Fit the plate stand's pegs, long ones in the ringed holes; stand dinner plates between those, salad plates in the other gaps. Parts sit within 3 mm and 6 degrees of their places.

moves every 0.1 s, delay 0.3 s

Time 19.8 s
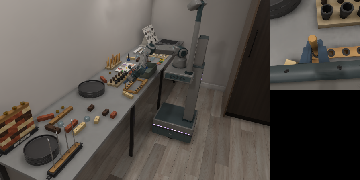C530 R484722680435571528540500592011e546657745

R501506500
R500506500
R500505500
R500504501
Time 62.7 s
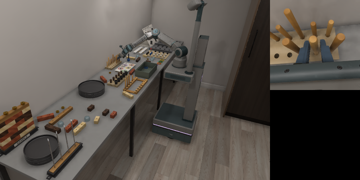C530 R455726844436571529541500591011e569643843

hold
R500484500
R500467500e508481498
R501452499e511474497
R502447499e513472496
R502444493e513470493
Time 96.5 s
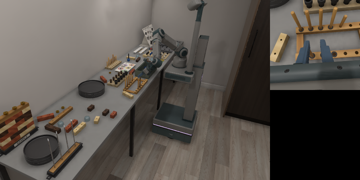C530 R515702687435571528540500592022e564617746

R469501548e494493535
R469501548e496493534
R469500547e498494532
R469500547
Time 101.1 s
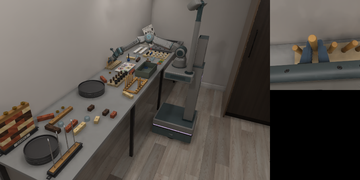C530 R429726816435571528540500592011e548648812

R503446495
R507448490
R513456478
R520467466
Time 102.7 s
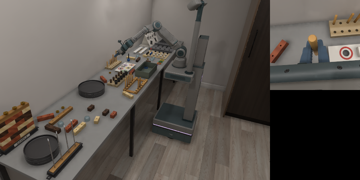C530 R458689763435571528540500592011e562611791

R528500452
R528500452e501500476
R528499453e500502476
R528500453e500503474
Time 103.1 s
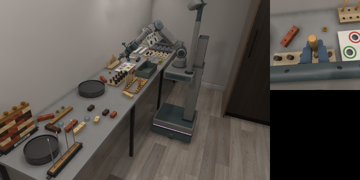C530 R469689743435571528540500592011e564608781

R528500452e500503472
R528500452e501505471
R528500452e501506470
R528500452e502508469
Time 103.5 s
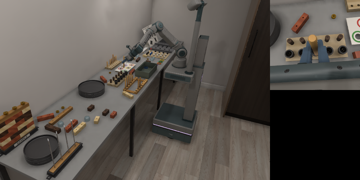C530 R481689722435571528540500592011e563609770

R528499452e502508468
R528500453e503510467
R528500453e504512466
R528502453
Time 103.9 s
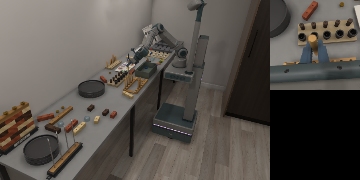C530 R492689701435571529540500591011e564613756

R527509454
R525520458
R518534469
R511545480
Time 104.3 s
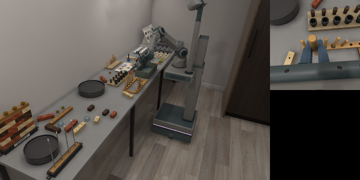C530 R503689681436571529540500591011e565618741

R505546491499500500500e492527485
R502542497
R500534500
R500526500
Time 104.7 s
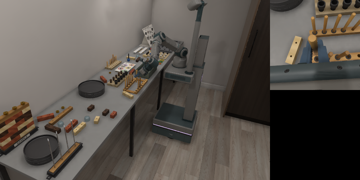C530 R509705669435571529541500591011e564629731

R500515500
R500505501
hold
hold
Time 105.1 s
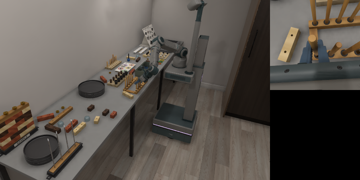C530 R510718668435571528541500591011e562635728

R500500500
R501502501
R502503502
R502505502
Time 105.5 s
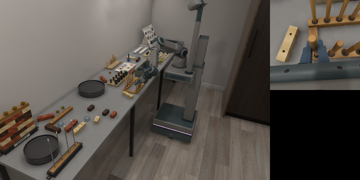C530 R510719669436571528540500591011e562635728

R501505501
R500506501
R500506500
R500506500
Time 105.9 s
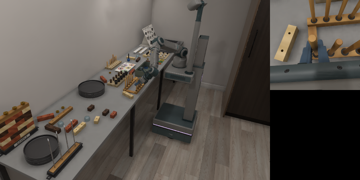C530 R510720669435571528541500591011e562636728

R500505500
R500505500
R500506500
R500506500
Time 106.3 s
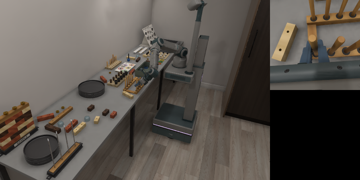C530 R510723669436571528540500591011e562637728

R500506500
R500505500
R500505500
hold
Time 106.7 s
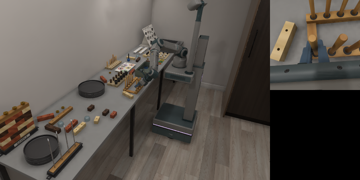C530 R510726669436571528541500591011e562639727

R500500500
hold
hold
hold
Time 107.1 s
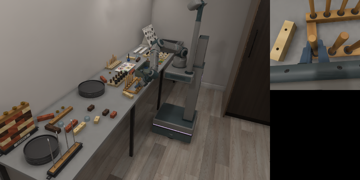C530 R510726669435571528541500591011e562639727

hold
hold
R500500500500500500511
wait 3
R501499501
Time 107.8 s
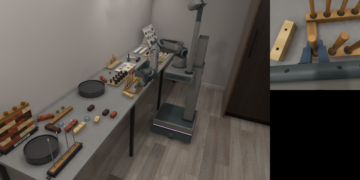C530 R510726669436571528540500591022e562639727

R504489499
R508475497
R513461496
R515452497
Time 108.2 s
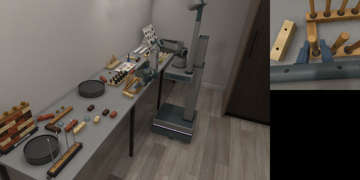C530 R510726669436571528541500591022e562638727

R506455510e506471516
R492465526e499473528
R478481541e493477535
R472493546e491482536
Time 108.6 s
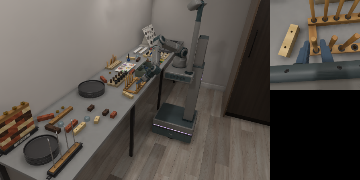C530 R515709667435571528540501592022e566627730

R469499548
R468501548
R469501548
R469501548
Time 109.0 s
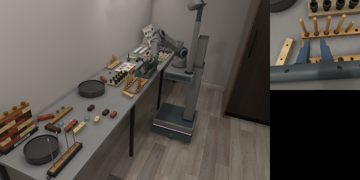C530 R507702685435571528540501592022e563618745

R469500548e494493533
R469501548e494495533
R469501548e496496531
R469500548e497496529
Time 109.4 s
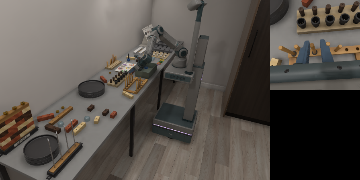C530 R494702705435571528541500591022e562614759

R469500548e497497528
R469501548e497499527
R469501548e497501527
R469500548e497503526
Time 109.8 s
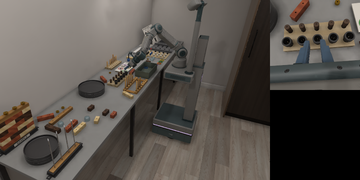C530 R482703726436571528540500591022e560612772

R469500548e497504525
R469501548e497505524
R469501548e496507524
R469500548e495509523
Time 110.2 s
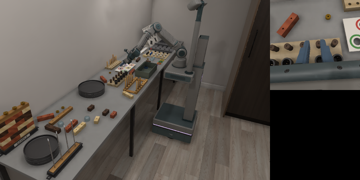C530 R469703747436571528541500591022e559613783

R469500548e495511523
R470501547e494512522
R470501548e493514521
R469501548e493517521
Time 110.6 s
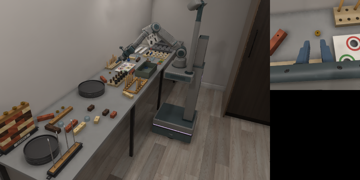C530 R457703767436571528541500591022e558617793

R469501548e492520520
R470500546e492521519
R475500540e493520516
R480500531e494518512
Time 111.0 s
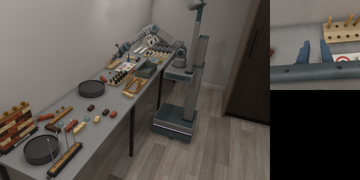C530 R444704788436571528540500591022e555624802

R488500518
R495499507
hold
hold
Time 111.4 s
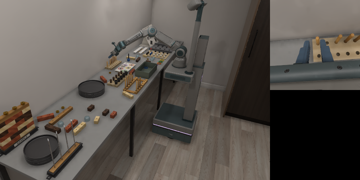C530 R435704804436571528541500591022e553632808

R500500500
hold
R499503501
R496512501
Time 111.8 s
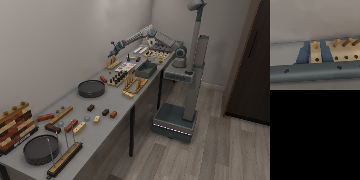C530 R434704805435571528540500591022e552632807

R492522503
R488531504
R486533505
R488531504
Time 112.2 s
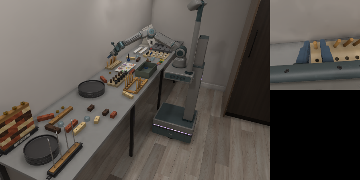C530 R432709805435571528540500591022e551636807

R490526503
R492521503
R494516502
R497508502
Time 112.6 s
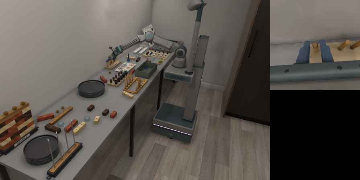C530 R427722807435571528540500591022e546647805

hold
hold
R500500500500500500478
hold
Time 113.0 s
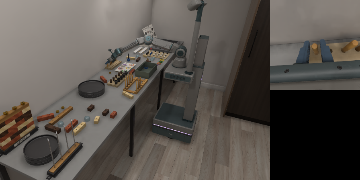C530 R426726808435571528540500591022e544651804

hold
hold
hold
hold
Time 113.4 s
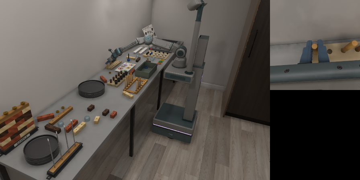C530 R426726808435571528540500591011e544651804

R500485500e503494504
R500469500e506485505
R501455501e507478504
R501450499e509476503
R504447496
R509447492
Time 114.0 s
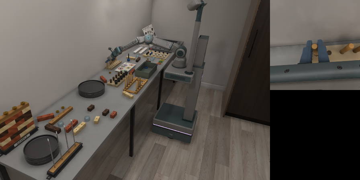C530 R426718808435571528540500591011e546646806

R519456482
R528468473
R536482467e521461495
R539492464e521465493
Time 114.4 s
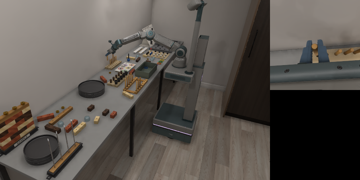C530 R428696806435571528540500591011e552632806

R540499463e519469490
R540500462500500500500e518472487
R541500462e517475485
R541500462e516478484
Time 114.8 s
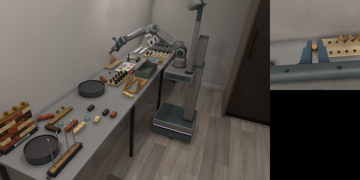C530 R443689791435571528540500592011e560617802

R540501463e515480484
R540501463e514482483
R540500463e514484483
R540500462e513486483
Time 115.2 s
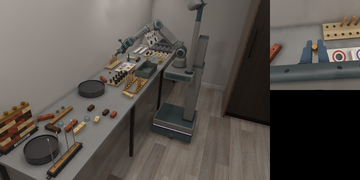C530 R460689774435570528540501592011e567607795

R540500462e512488482
R540500462e511489482
R541500463e511491482
R541500463e509492481
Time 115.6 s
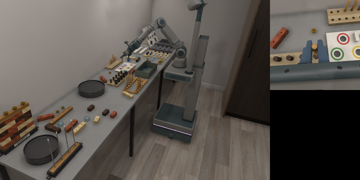C530 R476689758435570528540501592011e573600788

R540500463e508493480
R540500462e507495480
R540501462e506497480
R540500463e505498479
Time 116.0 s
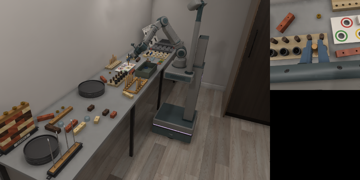C530 R493689741435571528540501591011e577597780

R540501463e504500478
R540502463e502502477
R538511464
R534521467
